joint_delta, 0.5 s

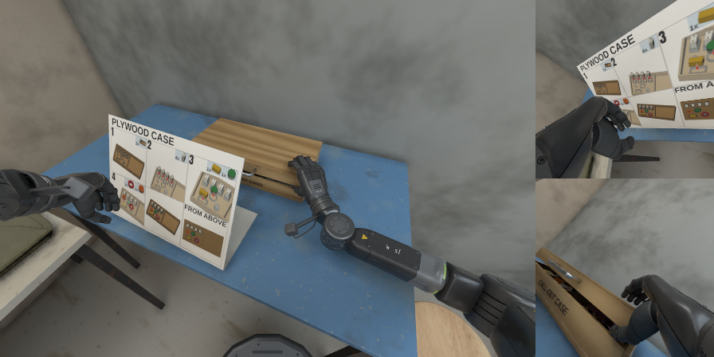R joints 41 39 -66 107 -47 -43 98, 568 -79 96, 78 27 -56, 56 12 82, 53, tips 15 13 125, 21 81 126, 4 81 125, -13 81 122, -28 83 110. L joints 87 91 -77 137 65 -71 54, 377 343 178, 0 0 -100, -100 -8 0, 16, tips 15 -31 124, 21 -62 125, 4 -63 125, -13 -63 121, -28 -65 109. Torso joints 251. Base. Head 0 42. Camera 113 1 561, 69 0 -72, 0 -100 0

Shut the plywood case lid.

R487505500513491494500497t500502499m500500500r500500500l500500500 Lt500501501i500500500m500500500r500500500l500500500
